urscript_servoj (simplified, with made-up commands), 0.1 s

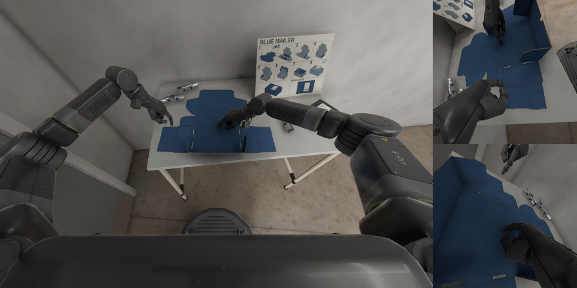R joints 73 31 -91 77 88 -41 -21, 538 -74 12, -1 -2 -100, 46 89 -2, 0, tips 33 78 95, 29 110 120, 6 40 64, -10 38 59, -22 37 54. L joints 64 45 -59 83 78 -83 -30, 509 267 92, -17 30 -94, -44 83 34, 0, tips 33 -78 95, 29 -110 121, 5 -40 64, -10 -38 58, -22 -38 54. Torso joints 291. Base. Head 0 55. Camera 84 1 588, 54 0 -84, 0 -100 0
right: servoj([1.2663, 0.5395, -1.5893, 1.3453, 1.5404, -0.7213, -0.3693])
right: rq_move(255)
right: set_thumb([0.033, 0.078, 0.095])
right: set_index([0.029, 0.110, 0.120])
right: set_middle([0.006, 0.040, 0.064])
right: set_ring([-0.010, 0.038, 0.059])
right: set_little([-0.022, 0.037, 0.054])
left: servoj([1.1116, 0.7820, -1.0245, 1.4472, 1.3574, -1.4457, -0.5314])
left: rq_move(255)
left: set_thumb([0.033, -0.078, 0.095])
left: set_index([0.029, -0.110, 0.121])
left: set_middle([0.005, -0.040, 0.064])
left: set_ring([-0.010, -0.038, 0.058])
left: set_little([-0.022, -0.038, 0.054])
set_torso([0.291])
set_base([0.000, 0.000, 0.0000])
set_head([-0.0008, 0.9593])

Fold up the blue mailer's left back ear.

right: servoj([1.2688, 0.5307, -1.6017, 1.3365, 1.5294, -0.7354, -0.3597])
right: set_thumb([0.033, 0.079, 0.094])
right: set_index([0.028, 0.103, 0.123])
right: set_middle([0.006, 0.040, 0.065])
right: set_little([-0.022, 0.037, 0.055])
left: servoj([1.1661, 0.6938, -1.0841, 1.2622, 1.2814, -1.5023, -0.5698])
left: set_thumb([0.032, -0.078, 0.095])
set_base([0.000, 0.000, -0.0005])
